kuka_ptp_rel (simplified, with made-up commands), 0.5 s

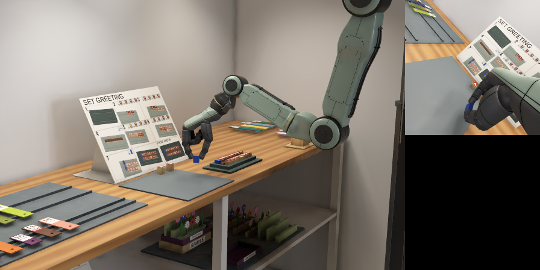R joints 33 7 108 12 -80 -18, 552 -233 934, 1 0 -100, 97 -23 1, 5, tips 20 39 148, 21 73 150, 8 53 79, -13 49 71. Torso joints 734. Base. Camera 586 1801 1419, -3 -98 -20, -100 2 1

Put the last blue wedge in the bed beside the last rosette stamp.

PTP_REL {A1 12.43, A2 -4.28, A3 3.65, A4 -4.23, A5 1.60, A6 6.32}
GRIP(0.0)
SET_middle({middle_x 0.1, middle_y 0.1, middle_z -0.9})
SET_ring({ring_x -1.0, ring_y 2.3, ring_z -1.2})
